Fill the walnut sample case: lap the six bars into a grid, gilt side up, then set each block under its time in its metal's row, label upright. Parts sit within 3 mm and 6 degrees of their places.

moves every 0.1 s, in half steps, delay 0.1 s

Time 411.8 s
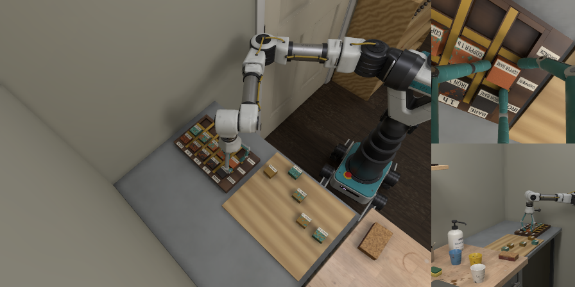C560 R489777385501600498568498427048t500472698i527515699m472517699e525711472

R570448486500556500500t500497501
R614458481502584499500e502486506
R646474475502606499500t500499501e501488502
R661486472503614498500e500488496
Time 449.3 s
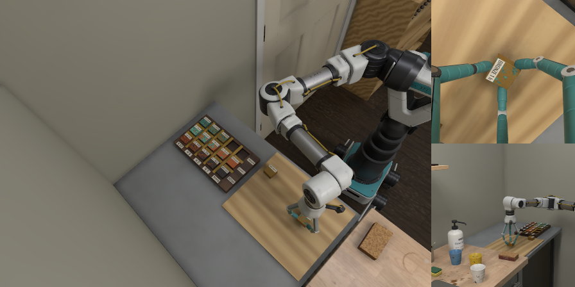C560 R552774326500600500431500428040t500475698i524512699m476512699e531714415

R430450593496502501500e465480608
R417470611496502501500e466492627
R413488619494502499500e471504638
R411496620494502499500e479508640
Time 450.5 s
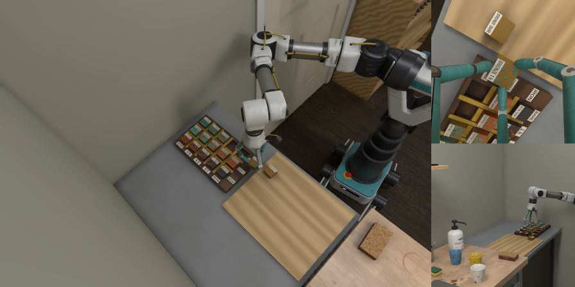C560 R508766382500599490429493430040t500475698i524512699m476513699e526711476

R414500613496502500500
R423502605496502500500i486496496
R439510582497502502500
R459518558
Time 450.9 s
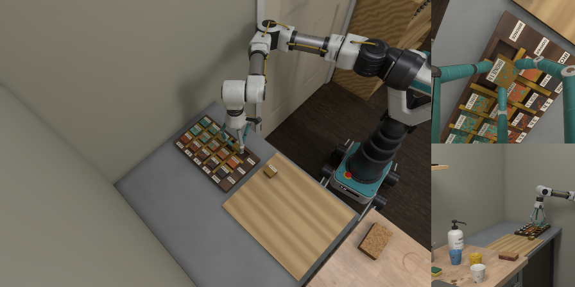C560 R494767401500599487428491431040t500476698i524513699m476513699e531712491

R477516531
hold
R500500504498500501500
hold
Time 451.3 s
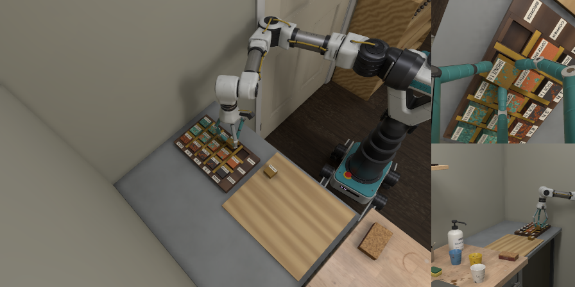C560 R489770406500599486428490432040t500476698i524513699m476513699e534712496

hold
Rm515495496
R503504498
R503516498501498502500
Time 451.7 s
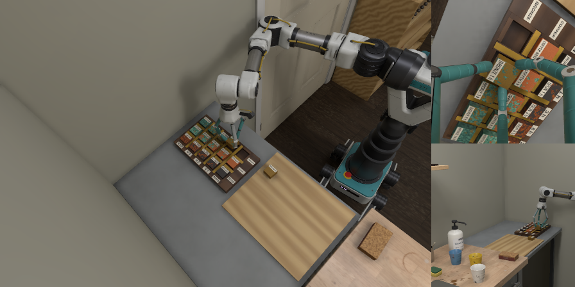C560 R489770406500599485428489432040t500476698i524513699m476513699e534712497

R503522498
R502520499501498502500
R502512503
R503506508
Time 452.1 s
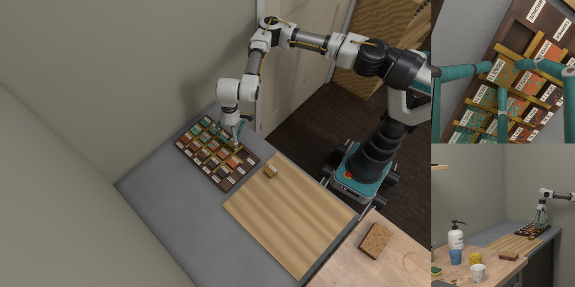C560 R489773406499599486429489431040t500476698i524513699m476513699e534712497

R504504509
R503502505503500501500
R503504498509500499500
R503508491516500499500m515495496
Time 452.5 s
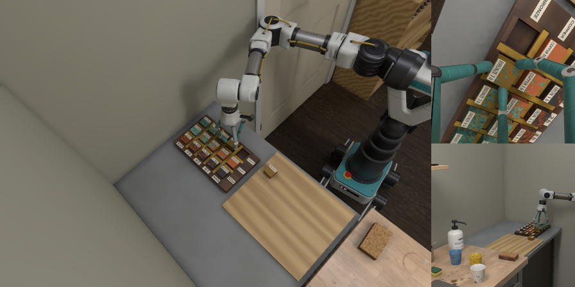C560 R489774407499599487429490431040t500476698i524513699m476513699e534712498

R504512488522498500500
R504512488522498500500
R503508491517500501500
hold
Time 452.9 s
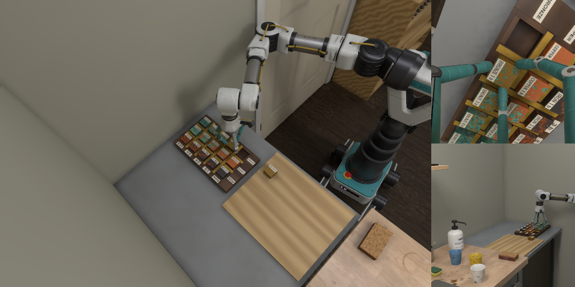C560 R489777406500600498429498429040t500476698i524513699m476513699e531714491

hold
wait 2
Rt500504499i489497498m511496497
Rt500501499i496499499m504499499
Rt500499500i501500500m499500500
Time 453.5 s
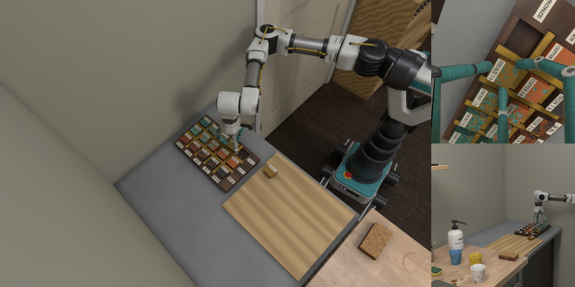C560 R489777406499600501429500430040t500476698i524513699m476513699e530714488

Rt500499500i501501500m499501500
Rt500498500i501501500m499501500
Rt500497500i502501500m498501500
Ri502501500m498501500
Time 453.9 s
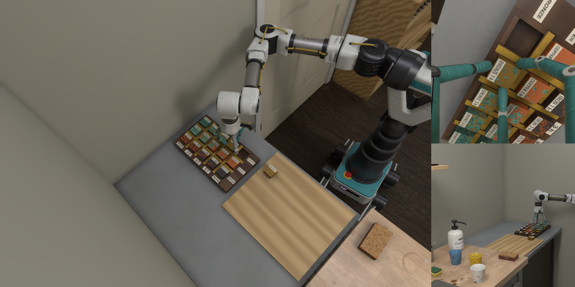C560 R489777406499600501429500430044t500474698i526514699m474514699e530714488

Rt500498500i501501500m499501500
Rt500498500
R501496497
R500492496t500498501
R506472491
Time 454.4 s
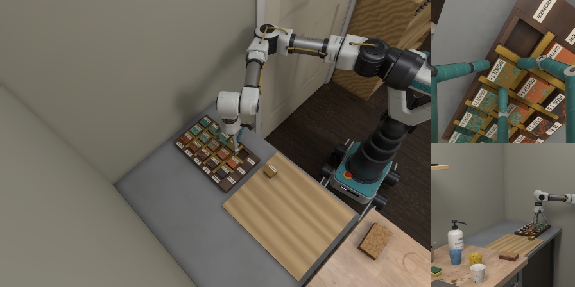C560 R489777406499600501429500430049t500470698i527515699m473515699e530714488

R521454484i500501500m499501500
R557450459500502500500t500499500e491490475
R593460430500506500500e487488461
R618474409500508500500
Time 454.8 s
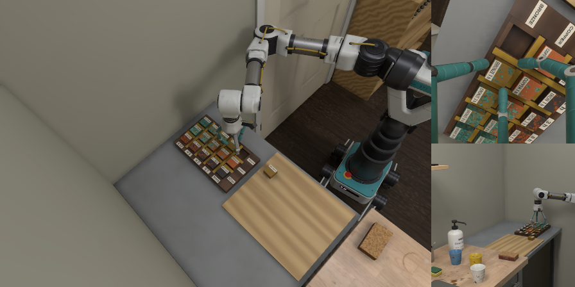C560 R492772403499600501429500430050t500469699i527516699m472516699e529713486

R628486403499508498500i501500500
R625492407499508498500
R615496413499506498500
R598498427499506498500e487500439
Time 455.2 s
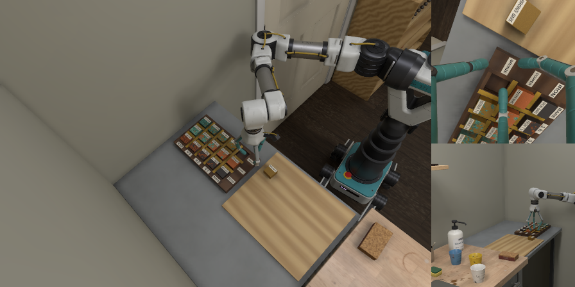C560 R512769387499600500425500433051t500468699i528516699m472516699e526712476

R576500444e491496453
R548498467
hold
R509498496
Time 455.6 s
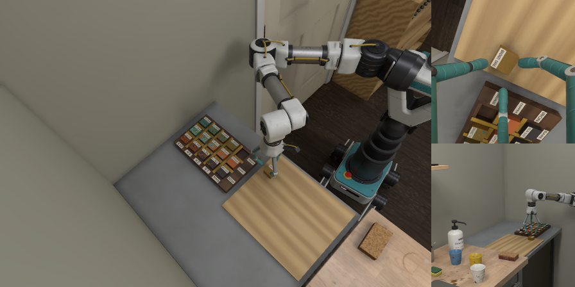C560 R525769376500600500424500435051t500468699i528516699m472516699e524712466

hold
R503498501
hold
R503508501t500497500i502501500m498501500
R503530501
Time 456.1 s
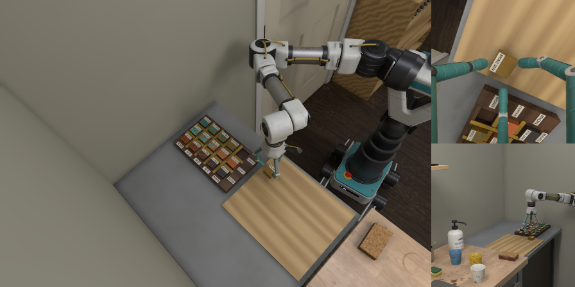C560 R526769375500600500424500435051t500468699i528516699m472516699e524712466

R503542501
R503542501
R503532501
R504522500
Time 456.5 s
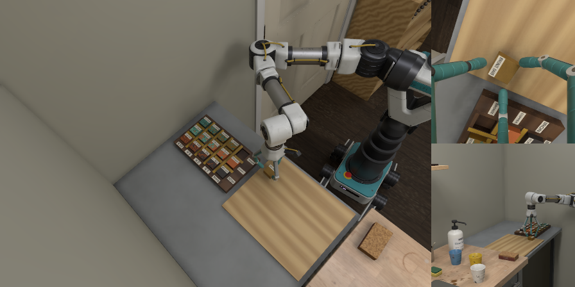C560 R526775375500600500424500435056t500465699i530517699m470517699e524714466

R503514501
R503506501
hold
hold
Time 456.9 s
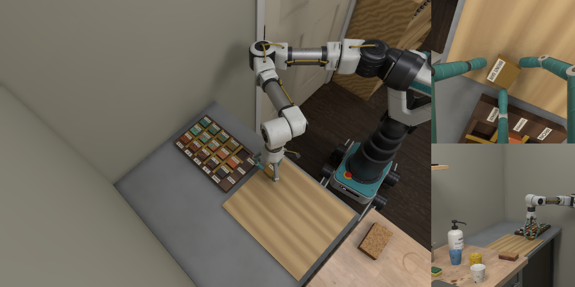C560 R526778375500600500424500435056t500465699i530517699m470517699e524715467

hold
Rt500504500i496498500m504498500
Rt500510500i491495500m509495500
Rt500511500i491495500m509495500
Rt500502500i497498499m504498499
